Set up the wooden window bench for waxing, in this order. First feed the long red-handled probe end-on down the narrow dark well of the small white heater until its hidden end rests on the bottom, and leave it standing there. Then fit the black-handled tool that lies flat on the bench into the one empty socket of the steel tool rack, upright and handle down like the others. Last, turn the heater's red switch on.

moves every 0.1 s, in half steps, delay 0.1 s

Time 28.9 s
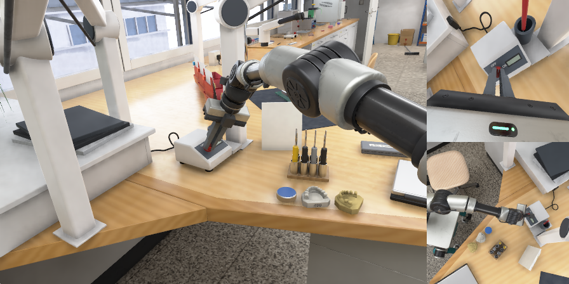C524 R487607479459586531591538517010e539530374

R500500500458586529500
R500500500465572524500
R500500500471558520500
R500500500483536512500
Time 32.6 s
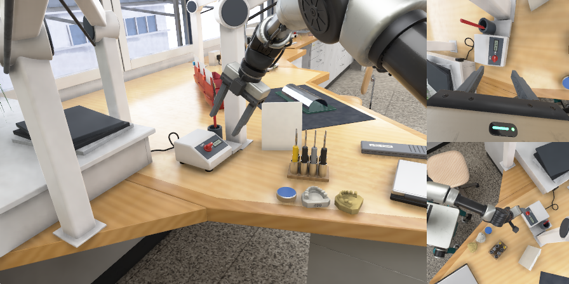C524 R500583466459586530567551446080e540499360

done
